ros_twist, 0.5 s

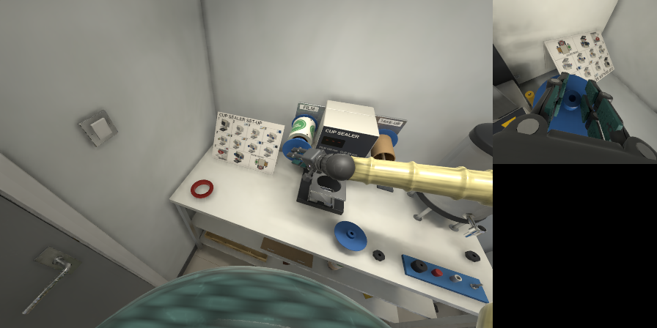R 719 -165 302, 74 43 -52, 19 61 77, 32. Base. Camera 131 5 842, 70 5 -72, 7 -100 0

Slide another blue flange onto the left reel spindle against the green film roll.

twist: {linear: {x: 0.022, y: -0.006, z: 0.000}, angular: {x: 0.00, y: -0.01, z: 0.00}}
gripper: {position: 0.000}
cmd_vel: {linear: {x: 0.000, y: 0.000}, angular: {z: 0.000}}
